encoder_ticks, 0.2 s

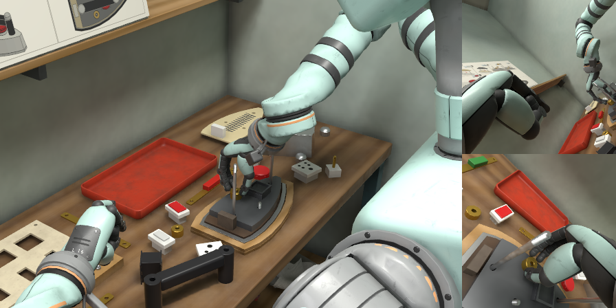R joints 112 68 -113 131 -155 78 -90, 482 -188 56, -1 0 -100, 98 -18 -1, 18, tips 13 24 104, 21 54 105, 5 55 105. L joints 33 79 -35 125 13 24 47, 450 131 167, 34 -78 -53, -20 49 -85, 0, tips 18 -37 67, 15 -39 104, 5 -37 62. Torso joints 174. Base. Camera -43 596 650, 49 -72 -49, -82 -58 3
3322,2826,768,3538,281,2935,1022,18,13,24,104,21,54,105,5,55,105,2423,2948,1648,3470,2200,2317,2581,0,18,-37,67,15,-39,104,5,-37,62,174,0,0,2048

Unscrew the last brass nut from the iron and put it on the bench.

3336,2717,793,3479,342,3172,1197,21,13,22,104,21,56,105,5,57,105,2424,2950,1650,3472,2202,2316,2582,0,18,-37,67,15,-39,105,5,-36,62,172,0,0,2048
